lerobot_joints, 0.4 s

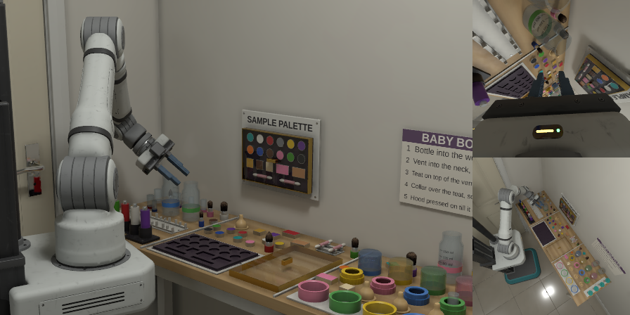R joints -62 39 100 -53 68 4, 448 378 145, 58 -50 -64, 80 20 56, 29. Torso joints 527. Base. Camera -371 -1378 613, 48 85 -21, 87 -50 0
{"j1.pos": -62.1, "j2.pos": 39.2, "j3.pos": 99.7, "j4.pos": -53.4, "j5.pos": 68.2, "j6.pos": 3.8, "grip.pos": 27, "t1.pos": 526.6, "forward.pos": 0.0, "left.pos": 0.0, "turn_left.pos": 0.0}

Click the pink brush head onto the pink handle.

{"j1.pos": -53.8, "j2.pos": 42.1, "j3.pos": 83.8, "j4.pos": -35.0, "j5.pos": 69.9, "j6.pos": 6.3, "grip.pos": 27, "t1.pos": 526.6, "forward.pos": 0.0, "left.pos": 0.0, "turn_left.pos": 0.0}
